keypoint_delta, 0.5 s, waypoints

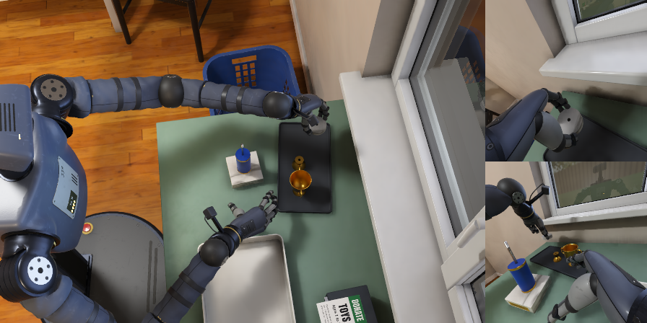R -43 1524 618, -3 63 77, 97 -18 18, 96, tips 15 -12 123, 21 106 124, 4 106 125, -13 107 122, -28 104 102. L 148 1499 847, 22 97 -15, -62 2 -79, 48, tips 15 -16 124, 24 -79 125, 6 -78 125, -10 -42 56, -22 -42 51. Base. Camera 1607, -4 90 44, 100 4 0

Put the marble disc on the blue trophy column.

R500500500 L347395444531496509536476454t502477495i499513498m500512497r500500500l500500500
